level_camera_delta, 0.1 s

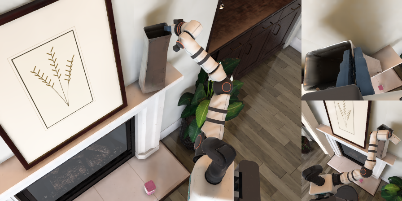R 115 1026 1121, -46 59 67, 88 22 41, 7. Camera 2574, 3 82 56, 100 -3 0

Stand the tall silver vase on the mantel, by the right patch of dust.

R499498502501500502493
